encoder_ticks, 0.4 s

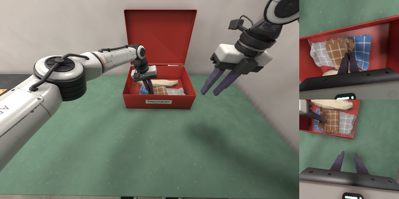R joints 111 55 -92 108 103 -91 -126, 457 -233 1012, 14 10 -98, 0 -99 -11, 40. L joints 92 -4 -112 30 121 -70 27, 637 -8 847, 7 -26 -96, 5 97 -25, 7. Torso joints 310. Base. Head 0 46. Camera 151 0 1281, 70 0 -72, 0 -100 0
3313,2679,1002,3272,3223,1010,612,40,3093,2003,776,2393,3428,1255,2354,7,310,0,0,2048,2049,2569

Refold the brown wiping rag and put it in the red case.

3313,2679,1002,3272,3223,1010,612,40,3093,1995,765,2391,3415,1254,2370,5,310,0,0,2048,2049,2569
